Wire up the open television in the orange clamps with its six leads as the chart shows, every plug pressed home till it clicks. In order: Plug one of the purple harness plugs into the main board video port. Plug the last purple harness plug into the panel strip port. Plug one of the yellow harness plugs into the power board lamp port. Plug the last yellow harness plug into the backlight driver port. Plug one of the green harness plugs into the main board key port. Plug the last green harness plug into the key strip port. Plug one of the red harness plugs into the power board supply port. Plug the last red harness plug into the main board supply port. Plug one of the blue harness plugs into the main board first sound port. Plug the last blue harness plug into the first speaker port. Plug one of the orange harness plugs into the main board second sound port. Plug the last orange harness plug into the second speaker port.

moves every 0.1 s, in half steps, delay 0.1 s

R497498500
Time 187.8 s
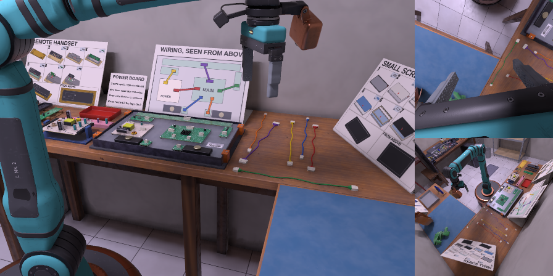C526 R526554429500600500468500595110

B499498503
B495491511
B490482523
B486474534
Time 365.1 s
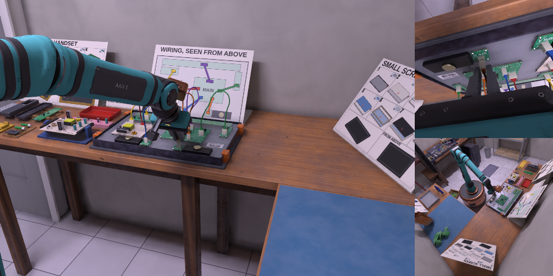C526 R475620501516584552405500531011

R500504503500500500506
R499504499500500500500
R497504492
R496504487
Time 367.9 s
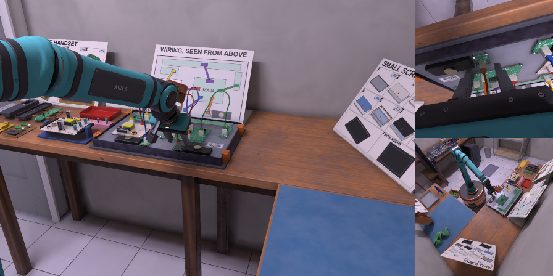C526 R475621499516584551405500531051

hold
R499498499
R499496496
R496492490
R493480479
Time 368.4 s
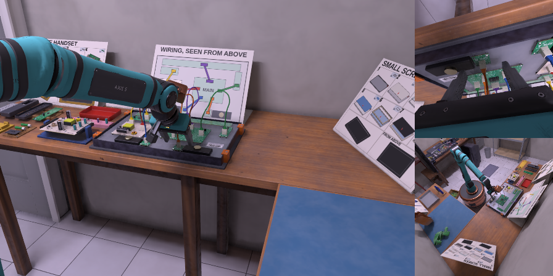C526 R475621499516584551405500531070

R487466465501500499500
R483448446
R477428432500500500500
R473408425496500501500
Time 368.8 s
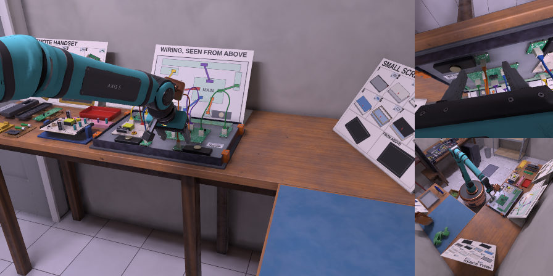C526 R472615492517584552405500531070

R469392429
R469386441494500503500
R470388456494500503500
R476404473
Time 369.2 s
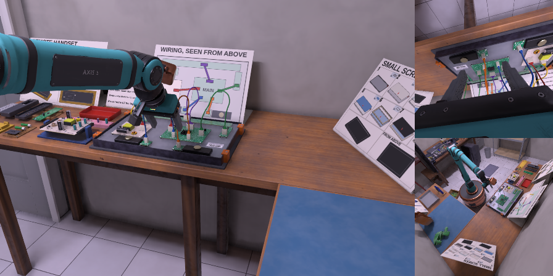C526 R467596480516585550405500530070

R482430487497500500500
R487458493
R494480497
hold
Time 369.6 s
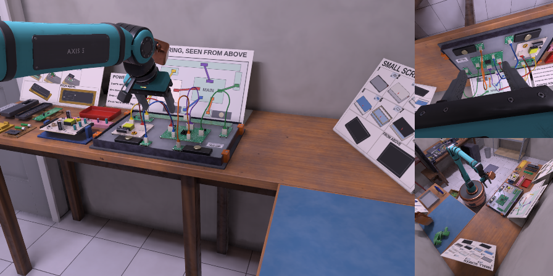C526 R464585478516586548405500531070

hold
hold
hold
hold
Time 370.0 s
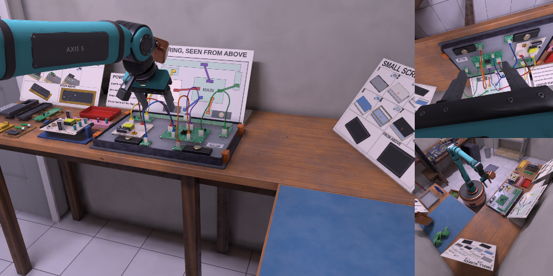C526 R464584478515586548405500531070

hold
hold
hold
hold
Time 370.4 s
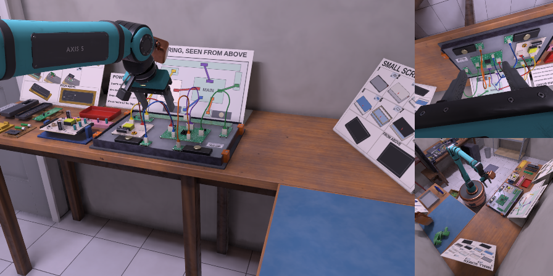C526 R464584478515586548405500531070

done
